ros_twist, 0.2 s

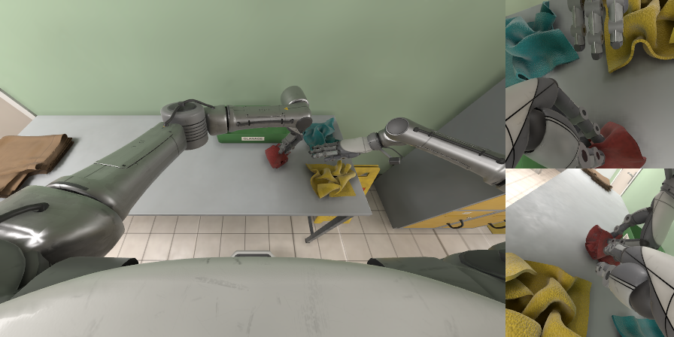R 526 -351 864, 1 11 -99, 21 97 11, 39, tips 30 105 101, 29 155 105, 5 166 110, -19 157 106. L 585 -134 876, -24 45 -86, -40 76 51, 2, tips 16 -38 135, 26 -55 136, 6 -58 136, -12 -51 131. Base. Head 0 57. Camera 126 -3 1454, 54 0 -84, 0 -100 0

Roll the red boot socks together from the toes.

right_twist: {linear: {x: 0.000, y: 0.000, z: 0.000}, angular: {x: 0.00, y: 0.00, z: 0.00}}
right_gripper: {position: 0.039}
right_thumb: {thumb_x: 0.000, thumb_y: 0.000, thumb_z: 0.000}
right_index: {index_x: 0.000, index_y: 0.000, index_z: 0.000}
right_middle: {middle_x: 0.000, middle_y: 0.000, middle_z: 0.000}
right_ring: {ring_x: 0.000, ring_y: 0.000, ring_z: 0.000}
left_twist: {linear: {x: 0.015, y: -0.024, z: -0.005}, angular: {x: 0.45, y: 0.25, z: 0.04}}
left_gripper: {position: 0.000}
left_thumb: {thumb_x: 0.000, thumb_y: 0.000, thumb_z: 0.000}
left_index: {index_x: 0.000, index_y: 0.000, index_z: 0.000}
left_middle: {middle_x: 0.000, middle_y: 0.000, middle_z: 0.000}
left_ring: {ring_x: 0.000, ring_y: 0.000, ring_z: 0.000}
cmd_vel: {linear: {x: 0.000, y: 0.000}, angular: {z: 0.00}}
head: {pan: 0.00, tilt: 0.00}
